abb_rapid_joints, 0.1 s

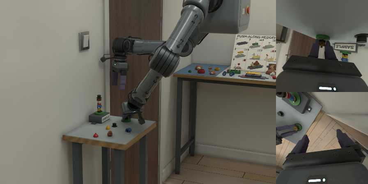R joints 32 -17 -9 62 -67 -97 -144, 527 26 149, 5 6 -100, 73 -68 0, 94. L joints 14 49 -67 95 -1 -8 41, 423 146 30, 55 -57 -62, 71 70 -1, 23. Torso joints 558. Camera -435 2007 633, 38 -89 -23, -92 -40 0
T_ROB_R: MoveAbsJ [31.6,-16.5,-9.4,62.3,-67.4,-97.1,-143.7], vmax, fine, tool0;
T_ROB_R: g_MoveTo 94.0;
T_ROB_L: MoveAbsJ [14.4,49.3,-67.2,95.4,-0.7,-8.3,40.8], vmax, fine, tool0;
T_ROB_L: g_MoveTo 22.9;
Set_torso [558.4];

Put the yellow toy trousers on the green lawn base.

T_ROB_L: MoveAbsJ [14.3,49.1,-67.3,95.0,-0.6,-8.1,40.7], vmax, fine, tool0;
T_ROB_L: g_MoveTo 13.0;
